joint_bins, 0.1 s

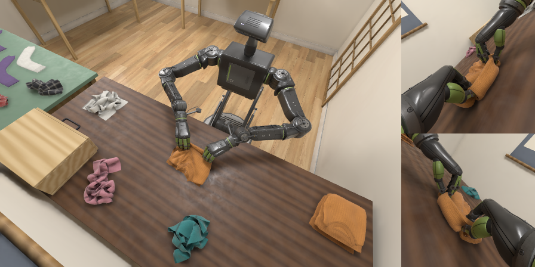R joints 68 41 -71 97 53 -35 24, 604 -73 35, 35 28 -89, 70 55 45, 2, tips 16 37 125, 22 53 127, 5 54 127, -13 47 122, -27 49 109. L joints 80 39 -87 96 47 -29 39, 605 46 37, 35 -28 -89, -70 56 -45, 0, tips 18 -39 125, 22 -55 127, 3 -49 126, -13 -47 121, -28 -49 109. Torso joints 245. Base. Camera 1017 191 886, -51 -23 -83, -48 88 5

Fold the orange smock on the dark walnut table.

130 125 127 119 136 131 120 0 128 128 128 128 128 128 128 128 128 128 128 128 128 128 128 130 123 126 118 136 132 121 0 128 128 128 128 128 128 128 128 128 128 128 128 128 128 128 128 128 128 128
